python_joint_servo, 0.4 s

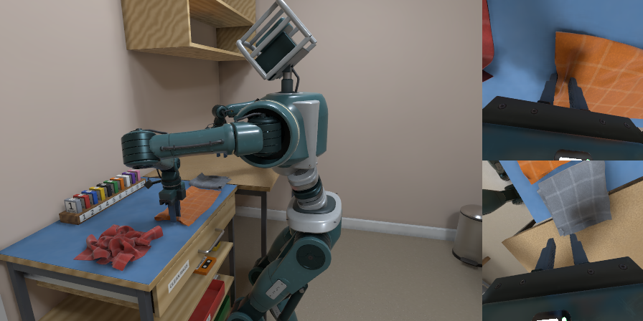R joints 99 71 -101 116 -88 87 -37, 396 -319 942, -1 0 -100, 99 -15 -1, 28. L joints 88 33 -113 105 83 -65 -103, 412 110 813, 0 -5 -100, 4 -100 5, 23. Torso joints 379. Base. Camera -139 973 1303, 31 -91 -27, -95 -31 -2
right.servo_j([1.723, 1.233, -1.760, 2.018, -1.542, 1.515, -0.639])
right.gripper.move(0.028)
left.servo_j([1.537, 0.572, -1.964, 1.840, 1.441, -1.136, -1.806])
left.gripper.move(0.023)
torso.move(0.379)
base.move(0.000, 0.000, 0.000)

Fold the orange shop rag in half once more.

right.servo_j([1.724, 1.232, -1.760, 2.016, -1.541, 1.516, -0.639])
left.servo_j([1.526, 0.564, -1.962, 1.830, 1.439, -1.126, -1.806])
left.gripper.move(0.014)
